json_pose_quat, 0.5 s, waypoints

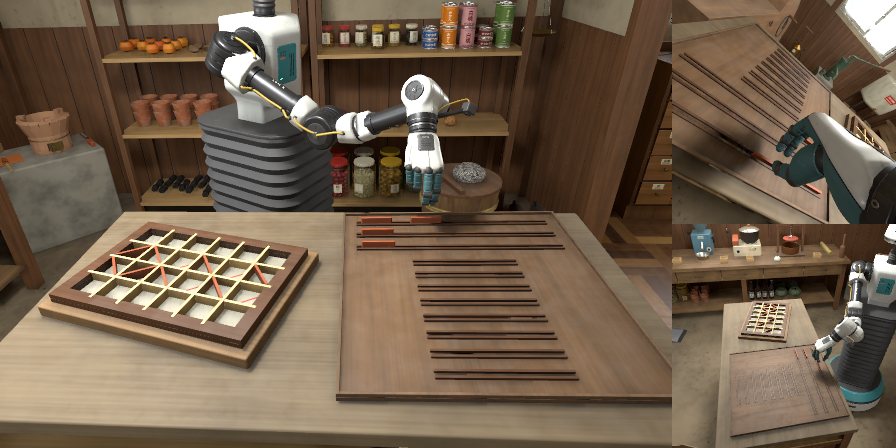R 661 -251 74, 0 0 -100, 52 -85 0, 13, tips 15 32 124, 21 59 125, 4 60 125, -9 38 59, -21 38 55. Base. Camera 1002 -1108 531, -49 72 -50, 83 55 -3
{"arm": {"position": [0.661, -0.251, 0.074], "rotation": [0.001, 0.962, 0.272, -0.001], "gripper": 0.013, "thumb": [0.015, 0.032, 0.124], "index": [0.021, 0.059, 0.125], "middle": [0.004, 0.060, 0.125], "ring": [-0.009, 0.038, 0.059], "little": [-0.021, 0.038, 0.055]}, "base": [0.000, 0.000, 0.000]}

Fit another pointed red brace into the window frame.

{"arm": {"position": [0.661, -0.251, 0.029], "middle": [0.004, 0.059, 0.125], "ring": [-0.010, 0.038, 0.059], "little": [-0.020, 0.038, 0.055]}}
